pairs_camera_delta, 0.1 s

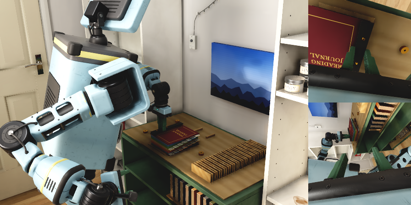R -90 269 1140, 37 -2 93, 18 98 -6, 60. L 41 130 1756, 4 94 34, -57 -26 78, 23. Base. Camera 817, -4 -94 -34

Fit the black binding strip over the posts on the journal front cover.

R: position x=+0 y=+0 z=+0 | L: position x=+0 y=+4 z=+1 grip=-23 | base forward=+0 left=+0 turn_left=+0.0
